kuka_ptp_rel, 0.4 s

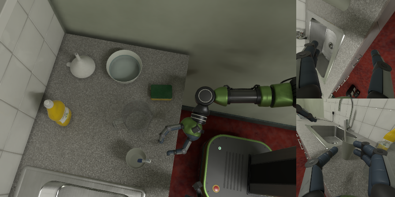R joints -8 4 76 77 -74 -16, 579 37 132, 71 70 -10, 69 -66 29, 38, tips 0 -28 145, 12 27 147, -12 27 147. L joints 4 -5 111 11 -105 13, 518 222 112, 64 0 -77, -73 -29 -61, 126, tips 0 75 145, 12 -74 147, -12 -74 147. Torso joints 813. Camera 649 173 1042, 3 -32 -95, -98 -18 3

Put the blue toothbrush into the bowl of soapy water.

R: PTP_REL {A1 -2.57, A2 8.03, A3 -16.12, A4 10.86, A5 0.16, A6 -13.06}
R: GRIP(37.9)
L: PTP_REL {A1 -0.01, A2 -0.15, A3 0.22, A4 0.00, A5 -0.02, A6 0.01}
